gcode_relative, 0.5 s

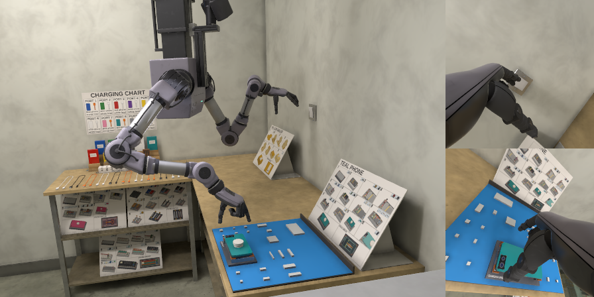R 282 -364 110, 0 0 -100, 100 10 0, 65, tips 15 -7 124, 26 102 125, 5 44 74, -11 40 66, -27 37 59. L 480 345 444, 35 24 -91, -93 1 -35, 96, tips 15 12 123, 26 -105 124, 5 -106 125, -16 -106 122, -40 -102 103. Base. Camera 474 -1578 665, -18 96 -22, 98 17 -5

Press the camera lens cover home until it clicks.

T1 G91 G1 X37.8 Y15.7 Z27.6 A0.1 B-0.1 C-4.6 S71.3
